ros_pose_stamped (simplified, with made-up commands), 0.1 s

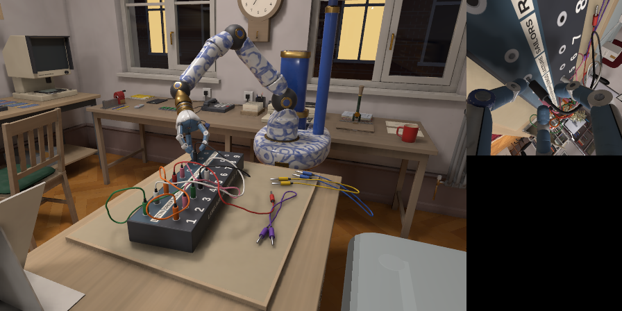R 534 -206 119, 57 49 -66, 51 43 75, 38, tips 0 -35 149, 21 11 145, -20 10 146. Base. Camera 1405 236 478, -88 -31 -36, -33 94 1
pose: {position: {x: 0.5340, y: -0.2055, z: 0.1195}, orientation: {x: 0.382, y: 0.828, z: 0.373, w: 0.172}}
gripper: {position: 0.0379}
thumb: {thumb_x: 0.0000, thumb_y: -0.0351, thumb_z: 0.1492}
index: {index_x: 0.0211, index_y: 0.0114, index_z: 0.1449}
middle: {middle_x: -0.0196, middle_y: 0.0095, middle_z: 0.1462}
base: {forward: 0.0000, left: 0.0000, turn_left: 0.000}

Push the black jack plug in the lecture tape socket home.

pose: {position: {x: 0.5348, y: -0.2053, z: 0.1255}, orientation: {x: 0.383, y: 0.833, z: 0.361, w: 0.170}}
gripper: {position: 0.0332}
thumb: {thumb_x: 0.0000, thumb_y: -0.0278, thumb_z: 0.1471}
index: {index_x: 0.0206, index_y: 0.0114, index_z: 0.1454}
middle: {middle_x: -0.0203, middle_y: 0.0101, middle_z: 0.1464}
